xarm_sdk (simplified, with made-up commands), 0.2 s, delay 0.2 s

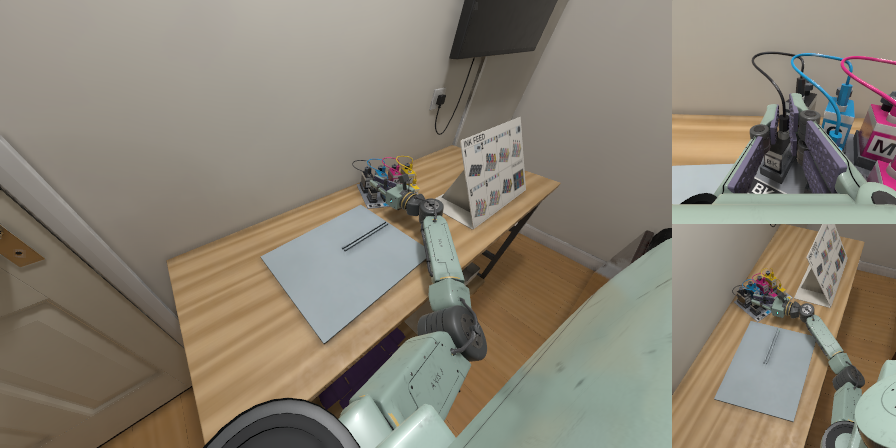R 780 -561 84, 100 6 -5, 6 -100 3, 11. Base. Head -32 41. Camera 227 -43 526, 64 -39 -66, -52 -85 0
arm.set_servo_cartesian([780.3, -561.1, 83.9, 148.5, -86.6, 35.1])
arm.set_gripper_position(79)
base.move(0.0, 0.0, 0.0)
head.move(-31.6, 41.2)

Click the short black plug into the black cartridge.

arm.set_servo_cartesian([781.1, -561.7, 73.7, 153.5, -86.1, 30.1])
arm.set_gripper_position(51)
base.move(-0.1, -0.3, 0.0)
